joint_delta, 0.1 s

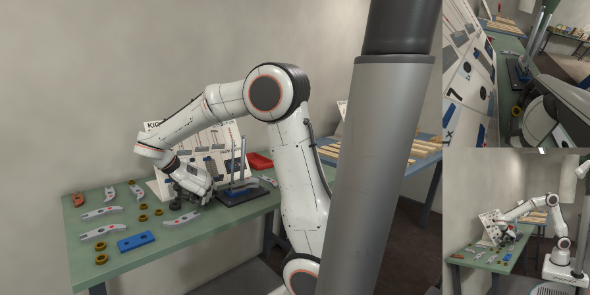R joints -21 13 107 -63 96 130, 549 22 -3, 30 -11 -95, -49 -87 -6, 22, tips 24 36 154, 24 96 155, 9 62 105, -14 57 94, -30 55 85. Torso joints 275. Base. Camera -156 380 451, 79 -53 -30, -55 -84 2

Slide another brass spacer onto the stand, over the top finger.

R501500501505494503501t500500500i499503504m500500500r500500500l500500499 B500500500
